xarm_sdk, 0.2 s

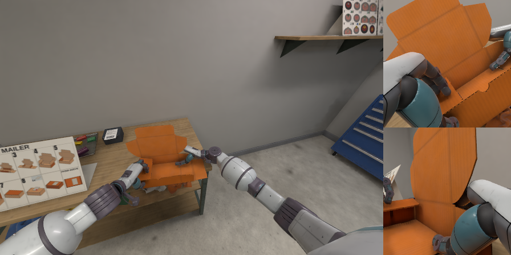R 696 -67 861, -3 82 -57, 75 40 53, 28, tips 33 39 151, 30 89 155, 6 86 155. L 584 120 915, 33 -19 -93, -89 27 -37, 53, tips 22 -27 152, 29 -91 154, 6 -109 154. Base. Head -15 37. Camera 146 -22 1534, 77 -21 -60, -26 -97 0
right.set_servo_cartesian([696.5, -67.2, 861.0, 137.0, -38.6, 148.2])
right.set_gripper_position(201)
right.move_thumb(33.4, 39.2, 151.5)
right.move_index(30.0, 89.2, 154.9)
right.move_middle(5.9, 86.1, 154.5)
left.set_servo_cartesian([584.2, 119.9, 914.9, -158.3, -4.8, -108.6])
left.set_gripper_position(377)
left.move_thumb(21.7, -26.9, 152.4)
left.move_index(29.2, -91.0, 153.8)
left.move_middle(6.3, -109.3, 154.2)
base.move(0.0, 0.0, 0.0)
head.move(-15.1, 36.9)

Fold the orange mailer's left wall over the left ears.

right.set_servo_cartesian([695.5, -66.2, 850.9, 137.0, -37.9, 148.4])
right.set_gripper_position(263)
right.move_thumb(21.3, 29.3, 153.4)
right.move_index(30.3, 85.7, 154.4)
right.move_middle(6.0, 85.6, 154.7)
left.set_servo_cartesian([583.5, 123.5, 915.7, -152.9, -6.8, -107.6])
left.set_gripper_position(265)
left.move_thumb(22.2, -34.6, 151.4)
left.move_index(29.3, -87.0, 153.3)
left.move_middle(6.2, -99.7, 153.6)
base.move(0.0, -0.1, 0.0)
